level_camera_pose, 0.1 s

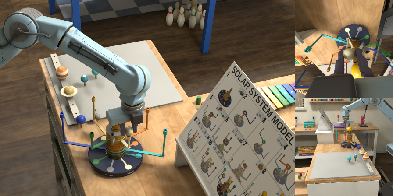R -1 1050 1062, 2 100 1, -93 2 -36, 26. Base. Camera 1236, 3 66 75, 100 -4 0
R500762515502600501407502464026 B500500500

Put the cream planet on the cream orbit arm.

R500762515502600501407502464039
